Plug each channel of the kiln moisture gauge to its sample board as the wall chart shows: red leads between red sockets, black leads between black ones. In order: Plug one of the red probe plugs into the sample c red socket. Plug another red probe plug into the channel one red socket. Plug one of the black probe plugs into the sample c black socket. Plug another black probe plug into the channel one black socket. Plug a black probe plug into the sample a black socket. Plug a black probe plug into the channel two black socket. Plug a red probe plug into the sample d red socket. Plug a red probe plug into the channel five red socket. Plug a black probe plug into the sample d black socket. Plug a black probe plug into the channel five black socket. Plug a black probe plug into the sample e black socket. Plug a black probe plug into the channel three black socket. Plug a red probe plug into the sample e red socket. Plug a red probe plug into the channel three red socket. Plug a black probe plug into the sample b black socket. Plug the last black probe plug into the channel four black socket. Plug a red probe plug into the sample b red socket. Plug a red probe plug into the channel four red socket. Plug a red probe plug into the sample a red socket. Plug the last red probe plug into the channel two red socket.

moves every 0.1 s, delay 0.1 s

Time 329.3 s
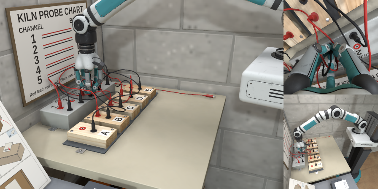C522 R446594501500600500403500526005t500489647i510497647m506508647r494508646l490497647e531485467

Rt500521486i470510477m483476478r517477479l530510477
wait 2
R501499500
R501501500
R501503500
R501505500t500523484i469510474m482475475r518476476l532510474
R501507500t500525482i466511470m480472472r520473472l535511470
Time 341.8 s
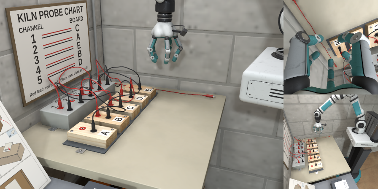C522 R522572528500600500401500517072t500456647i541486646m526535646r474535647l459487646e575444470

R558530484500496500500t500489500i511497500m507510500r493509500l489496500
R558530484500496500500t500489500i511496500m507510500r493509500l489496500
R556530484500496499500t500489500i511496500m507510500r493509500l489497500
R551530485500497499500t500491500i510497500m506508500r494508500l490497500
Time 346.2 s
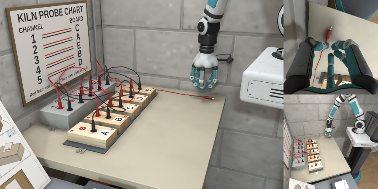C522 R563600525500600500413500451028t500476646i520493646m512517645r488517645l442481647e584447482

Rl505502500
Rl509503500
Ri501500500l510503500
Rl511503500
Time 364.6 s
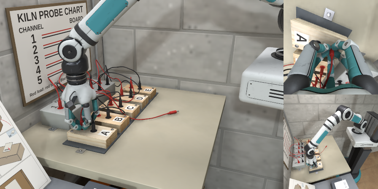C522 R448603447502600504442498582012t500486644i516495643m506514644r492510644l489496643e528478440

R502462501t500493502i507498503m506505502l491498503
R501448501499500501500r497504501l495499502
R501438501498500501500t500498501i500500501r498503501
R502434501i499501501l498499501
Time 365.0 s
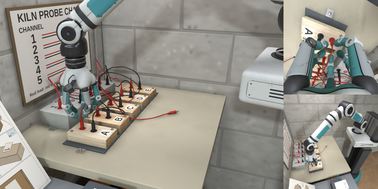C522 R448584447501600503442498582032t500476646i526491646m515520646r486519646l478493646e536465440

R503436502498500500500t500499500i498501500
R511445506i498501500
R522458513499499500500
R536476522499498500500
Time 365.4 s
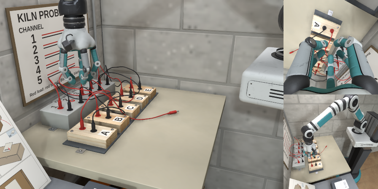C522 R450561448500600501442499582034t500475647i525492646m514520646r485520646l477492647e544457441

R548492529499497500500
R554503533500497500500
R555509533500497500500
R554517532500497499500
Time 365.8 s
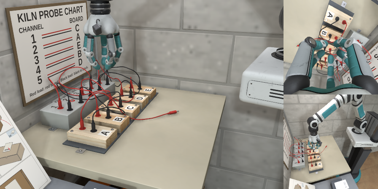C522 R472556462499600500439500579034t500475647i524492646m514520646r485520646l476492647e562443445

R552524531500497499500
R550530530
R548534529501498500500
R547538528501497500500
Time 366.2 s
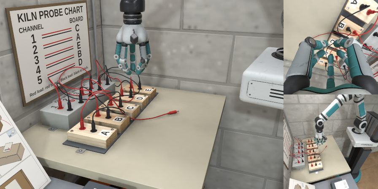C522 R492566473500600499436500577034t500475647i524492646m514520646r485520646l476492647e568440449

R546539528
R545540527500498499500
R544540526500497499500
R539537523501498500500
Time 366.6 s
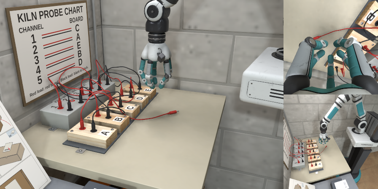C522 R514586487500600499433501574034t500475647i524492646m514520646r485520646l476492647e568443459

R531533518501499500500
R519524511501499500500
R509515505
R504506501
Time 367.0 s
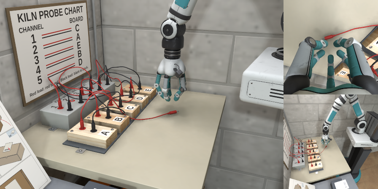C522 R525599494500600500431500573034t500475647i524492646m514520646r485520646l476492647e565447466

R502501500
hold
hold
hold
hold
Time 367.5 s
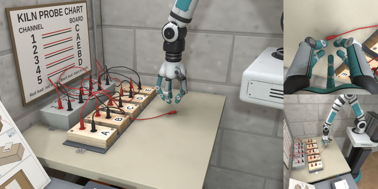C522 R525600494500600500431500573034t500475647i524492646m514520646r485520646l476492647e564447466

R500500500
hold
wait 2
R502504498
R502509495
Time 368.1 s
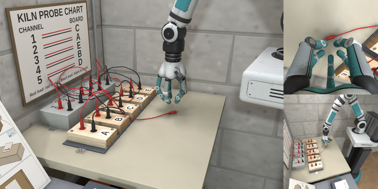C522 R525600494500600500431500573034t500475647i524492646m514520646r485520646l476492647e564448466

R502514493
R502516492
R502515493
R501512495
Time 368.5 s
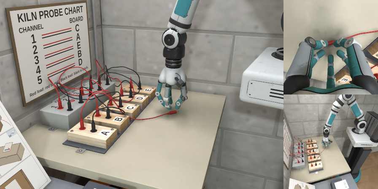C522 R525606491500600500431500573034t500475647i524492646m514520646r485520646l476492647e560451467

R501510498
R501508500
R502507500500501500500
R501507500
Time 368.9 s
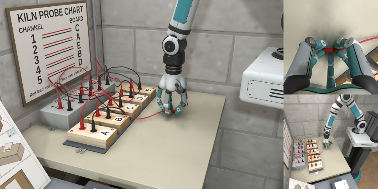C522 R526610490500600500431500573034t500475647i524492646m514520646r485520646l476492646e557453469

R500507499l499500502
Rt500502500i499500500m500499500r501499500l496499502
R499506499500500499500t500505500i495501500m498496500r503496500
R499506499501500498500t500508500i492502500m496494500r505493500
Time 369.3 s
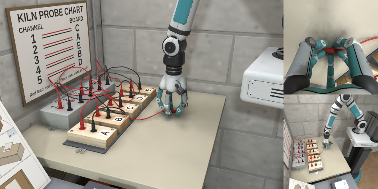C522 R526611490501600501432500573034t500475647i524492646m514520646r485520646l477493644e556454469

R499506499501500497500t500510500i490503500m494492500r506492500l495498503
R500506499501500496500t500505500i495502500m497496500r503496500l494498503
R500506499502500496500t500504500i495502500m497496500r503496500
R501507499502500496500t500501499i498501499m499499499r502498498l498500501
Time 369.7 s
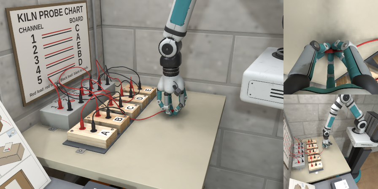C522 R525611490507600503432502573016t500485647i515494646m510513646r490513647l475492644e554455468

Rt500507496i491504495m495492495r506491494l508503497
R504506501500500499500t500512493i485506490m491486490r510486489l517506493
Rt500514492i482507488m489484488r512483487l521507491
hold
